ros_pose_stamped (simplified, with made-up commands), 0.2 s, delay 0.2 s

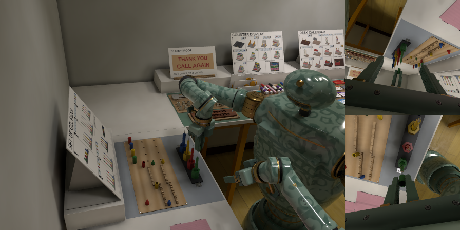R 394 -228 173, 1 -1 -100, -96 -28 -1, 14. L 385 -6 196, -2 -71 -71, 100 -2 0, 80. Base. Camera 990 510 901, -45 -72 -53, -87 50 5
right_pose: {position: {x: 0.3935, y: -0.2285, z: 0.1726}, orientation: {x: 0.799, y: -0.602, z: 0.005, w: 0.001}}
right_gripper: {position: 0.0143}
left_pose: {position: {x: 0.3853, y: -0.0065, z: 0.1965}, orientation: {x: 0.659, y: 0.647, z: -0.275, w: 0.267}}
left_gripper: {position: 0.0800}
base: {forward: 0.0000, left: 0.0000, turn_left: 0.000}

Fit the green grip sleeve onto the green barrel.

right_pose: {position: {x: 0.3938, y: -0.2283, z: 0.1638}, orientation: {x: 0.798, y: -0.603, z: 0.004, w: -0.001}}
right_gripper: {position: 0.0104}
left_pose: {position: {x: 0.3851, y: -0.0069, z: 0.1966}, orientation: {x: 0.659, y: 0.647, z: -0.275, w: 0.267}}
base: {forward: 0.0001, left: -0.0001, turn_left: 0.000}
